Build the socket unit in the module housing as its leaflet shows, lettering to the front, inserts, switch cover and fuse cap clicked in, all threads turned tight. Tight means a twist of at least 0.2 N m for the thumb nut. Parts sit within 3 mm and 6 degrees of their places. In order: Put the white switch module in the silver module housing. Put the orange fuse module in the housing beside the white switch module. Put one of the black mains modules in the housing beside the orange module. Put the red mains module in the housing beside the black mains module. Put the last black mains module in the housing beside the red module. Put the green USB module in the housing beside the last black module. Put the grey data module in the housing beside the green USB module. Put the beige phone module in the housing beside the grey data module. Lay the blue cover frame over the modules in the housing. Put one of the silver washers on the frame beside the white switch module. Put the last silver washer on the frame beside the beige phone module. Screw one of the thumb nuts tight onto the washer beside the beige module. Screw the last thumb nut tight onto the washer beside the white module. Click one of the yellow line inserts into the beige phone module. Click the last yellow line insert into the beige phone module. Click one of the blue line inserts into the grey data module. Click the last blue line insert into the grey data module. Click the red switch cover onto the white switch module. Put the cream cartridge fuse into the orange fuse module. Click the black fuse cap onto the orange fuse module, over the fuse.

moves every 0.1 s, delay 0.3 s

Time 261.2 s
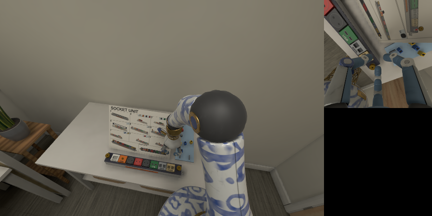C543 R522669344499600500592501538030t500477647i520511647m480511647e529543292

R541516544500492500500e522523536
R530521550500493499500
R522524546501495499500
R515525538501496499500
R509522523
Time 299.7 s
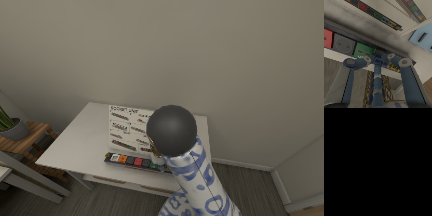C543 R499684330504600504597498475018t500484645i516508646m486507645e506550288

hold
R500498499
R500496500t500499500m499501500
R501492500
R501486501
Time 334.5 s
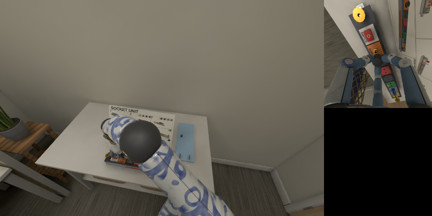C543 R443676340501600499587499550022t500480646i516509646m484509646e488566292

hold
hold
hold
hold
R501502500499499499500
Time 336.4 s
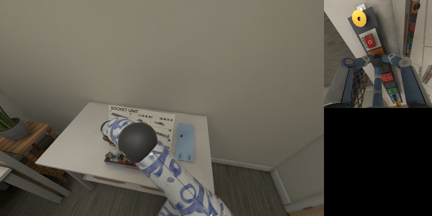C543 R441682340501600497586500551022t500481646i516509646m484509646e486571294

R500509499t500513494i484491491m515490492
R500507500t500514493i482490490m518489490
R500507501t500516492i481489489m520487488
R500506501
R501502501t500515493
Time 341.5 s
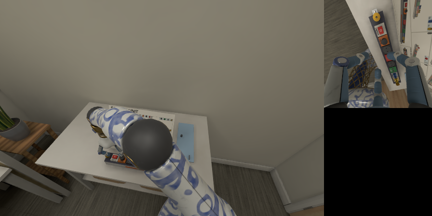C543 R441652333501600497586501551050t500467646i528517647m471517647e494555284

done
